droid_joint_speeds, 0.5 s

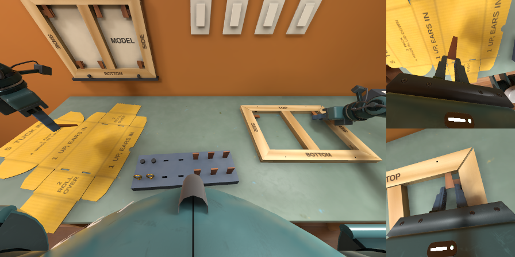R joints 97 78 -116 73 -77 34 -8, 550 -579 816, 63 -1 -77, -2 -100 0, 21. L joints 130 82 -118 107 -81 99 -6, 381 428 936, 0 0 -100, -50 -87 0, 19. Torso joints 287. Base. Head 0 47. Camera 109 0 1215, 68 0 -73, 0 -100 0

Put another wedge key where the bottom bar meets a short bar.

[0.19, 0.07, 0.11, 0.07, -0.14, 0.29, 0.08, 0.81, 0.00, 0.00, 0.00, 0.00, 0.00, 0.00, 0.00, 1.00, 0.000, 0.000, 0.000, 0.000, 0.00, 0.00]
